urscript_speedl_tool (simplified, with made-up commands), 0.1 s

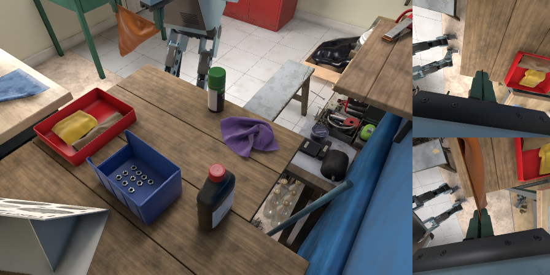R -342 456 1047, 8 99 -7, -60 0 -80, 3. L -166 456 915, -9 99 6, -60 -1 -80, 2. Base. Camera 750, -1 75 66, 100 1 0

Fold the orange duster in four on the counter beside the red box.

right: speedl(in_tool([-0.012, -0.005, -0.005, 0.00, 0.00, 0.00]), a=5)
right: rq_move(242)
left: speedl(in_tool([0.000, 0.000, 0.000, 0.00, 0.00, 0.00]), a=5)
left: rq_move(253)
set_base([0.000, 0.000, 0.00])
